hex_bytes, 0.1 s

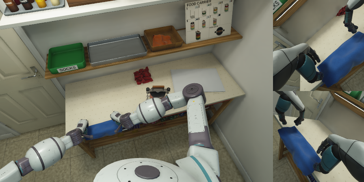R -183 1163 527, -5 100 6, -65 -8 75, 41, tips 22 27 153, 30 89 155, 6 89 155. L -421 1164 465, -9 99 7, 12 9 -99, 41, tips 21 -27 153, 30 -89 154, 6 -89 155. Base. Camera 2036, -2 81 58, 100 2 0

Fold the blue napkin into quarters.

84683D8057988117F6A8480080080080080080080080080083E7DF80F85981E7F3A71800800800800800800800800800800800800
